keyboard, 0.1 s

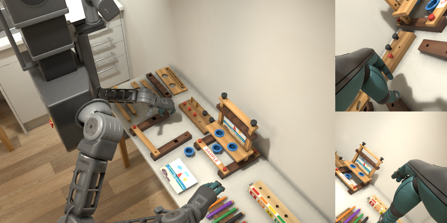R 95 994 511, 26 91 32, 57 -41 71, 96, tips 15 -12 123, 21 106 124, 4 106 125, -13 107 122. L -44 1269 1153, -2 97 25, -97 4 -22, 17, tips 15 -24 124, 15 -69 126, 6 -43 74, -10 -40 66. Base. Camera 1366, -2 73 68, 100 3 0

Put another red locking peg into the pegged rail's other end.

L> d22 f1 w6 i2 e3 x1
